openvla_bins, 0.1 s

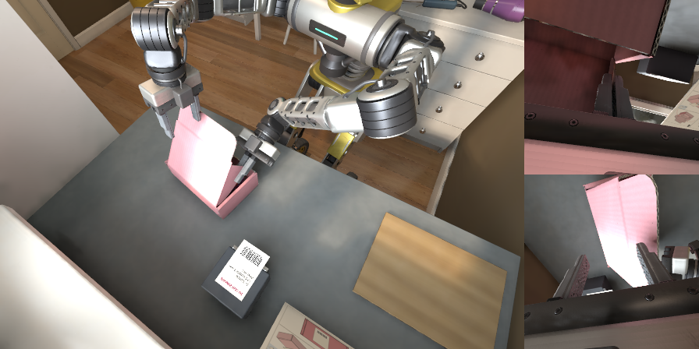R -181 -117 589, -4 57 82, 67 -60 45, 66. L -66 7 680, -57 82 3, 78 55 -31, 2. Base. Camera 1459, -5 -49 -87

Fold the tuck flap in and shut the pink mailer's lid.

132 127 135 127 127 127 153 128 128 128 128 128 128 0 128 128 128
